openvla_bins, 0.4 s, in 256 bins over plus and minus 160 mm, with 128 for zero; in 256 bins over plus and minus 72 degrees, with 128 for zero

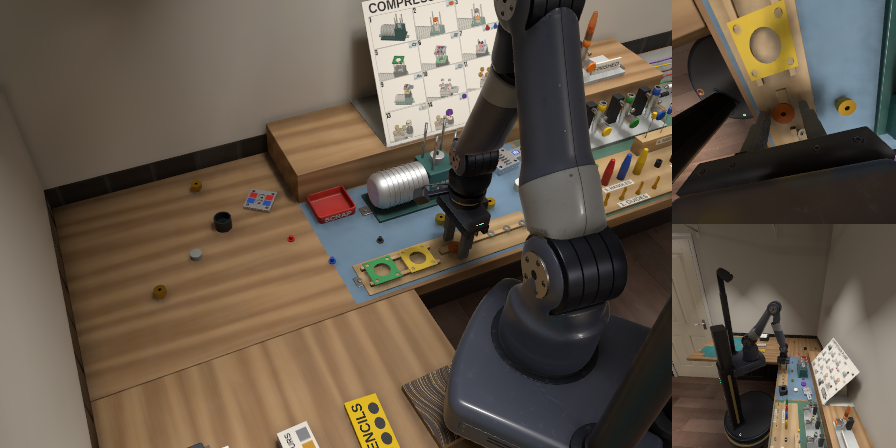R 235 39 1295, -1 71 71, -40 -65 64, 43. Base. Camera 964, 1 -71 -71

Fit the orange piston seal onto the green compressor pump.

128 129 128 129 128 128 87 128 128 128
